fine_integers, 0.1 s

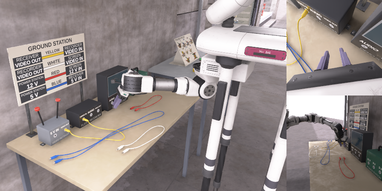R 782 33 81, 34 37 -87, 73 -68 0, 34. Base. Camera -102 1159 785, 47 -78 -41, -85 -52 2
78242,3327,8108,-26136,-11357,-7037,3361,0,0,0

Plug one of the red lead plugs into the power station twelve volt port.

77299,-1233,7813,-24702,-13540,-6543,3361,-6,-1,0
